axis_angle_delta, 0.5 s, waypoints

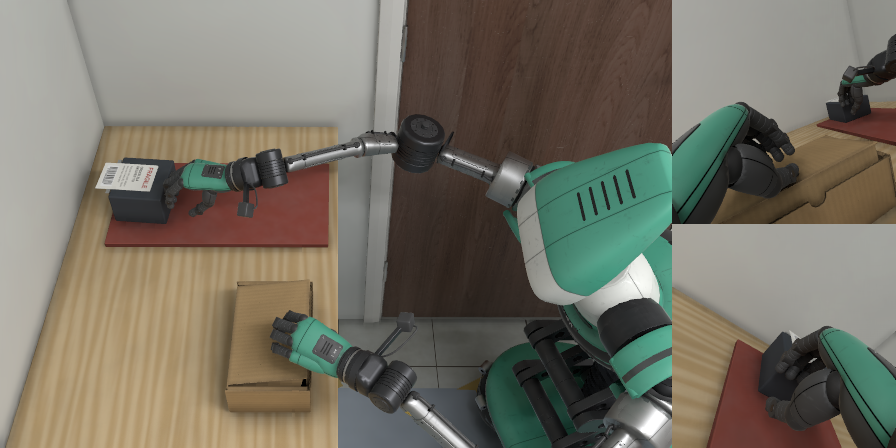R 888 -403 900, 45 -20 -87, 79 -36 49, 30, tips 15 24 125, 21 70 125, 4 69 125, -12 70 122, -27 72 109. L 747 -36 933, 28 -70 -66, -67 35 -66, 10, tips 16 -36 124, 21 -61 125, 4 -61 125, -13 -61 122, -28 -63 109. Base. Camera 885 689 2024, -19 -64 -75, -96 28 0

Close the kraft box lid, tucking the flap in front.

right position: 0.1 0.0 -0.1; gripper: 3.0; thumb: 0.0 0.0 0.0; index: 0.0 0.0 0.0; middle: 0.0 0.0 0.0; ring: 0.0 0.0 0.0; little: 0.0 0.0 0.0
left position: 0.0 0.0 -1.5; rotation: 0.87 0.49 -0.02 0.4; gripper: 1.6; thumb: -0.2 0.7 0.1; index: 0.0 0.0 0.0; middle: 0.0 0.0 0.0; ring: 0.0 0.0 0.0; little: 0.0 0.0 0.0
base: 0.0 0.0 0.0
